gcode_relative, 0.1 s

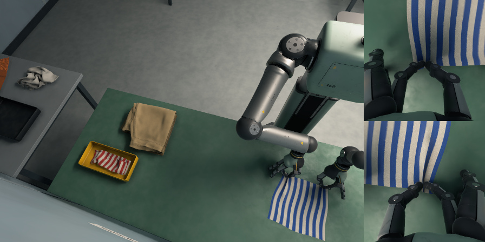R 391 -57 23, 41 5 -91, 13 -99 1, 0, tips 0 -12 146, 23 79 145, 0 5 148, -23 86 142. L 391 119 21, 41 -5 -91, -12 -99 0, 0, tips 0 10 145, 23 -87 141, 0 -5 148, -23 -89 140. Base. Camera 844 -341 1280, -41 -24 -88, -34 93 -10

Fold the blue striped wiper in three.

T1 G91 G1 X-11.4 Y-0.7 Z0.4 A0.1 B0.3 C0.0 S0.0
T2 G91 G1 X-12.1 Y-0.5 Z0.4 A-0.1 B0.2 C0.0 S0.0
